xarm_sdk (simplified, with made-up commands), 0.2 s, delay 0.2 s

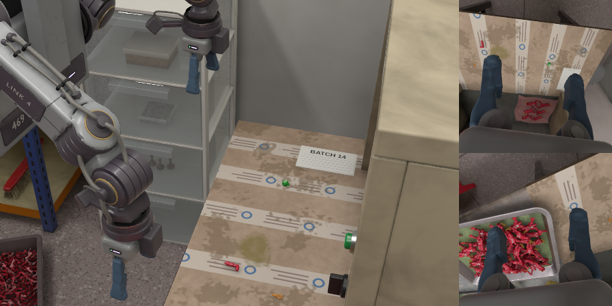R 416 -280 192, 0 0 -100, 0 100 0, 72. L 355 102 290, 0 0 -100, 0 100 0, 72. Base. Camera 787 -831 936, -29 72 -63, 92 38 1
right.set_servo_cartesian([415.7, -280.2, 192.0, -179.9, 0.1, 180.0])
right.set_gripper_position(850)
left.set_servo_cartesian([354.9, 102.0, 290.0, -180.0, 0.0, 180.0])
left.set_gripper_position(850)
base.move(0.0, 0.0, 0.0)

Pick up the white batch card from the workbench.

right.set_servo_cartesian([414.0, -278.2, 191.1, -180.0, 0.0, 180.0])
left.set_servo_cartesian([353.2, 103.9, 289.7, -180.0, 0.0, 180.0])
base.move(12.5, -19.9, -2.3)
